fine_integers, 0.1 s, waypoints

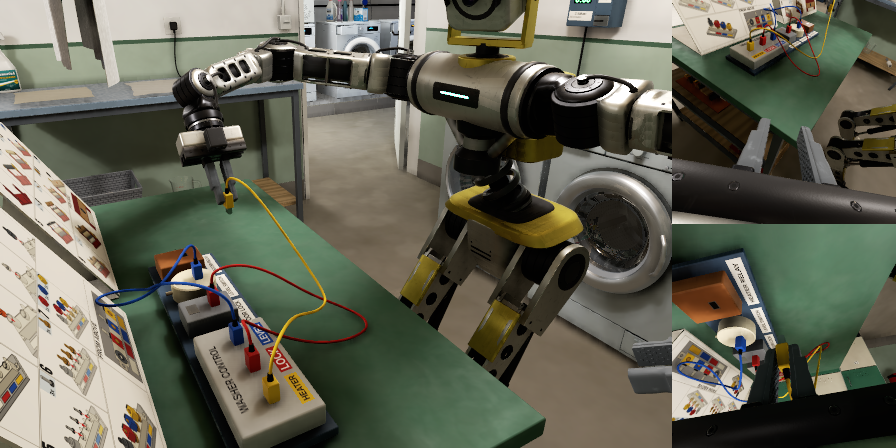R 518 -126 142, 0 58 -81, -100 -1 0, 13. L 351 525 158, 38 -78 -49, -90 -44 0, 32. Base. Camera 769 689 461, -46 -79 -41, -86 51 -1
51785,-12598,14240,-18734,18546,6015,1285,35098,52531,15845,19748,-12397,11554,3185,0,0,0

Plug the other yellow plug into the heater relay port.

51502,-13666,14242,-18599,18658,5979,0,35791,52068,15829,19647,-12504,11493,3185,1,0,48
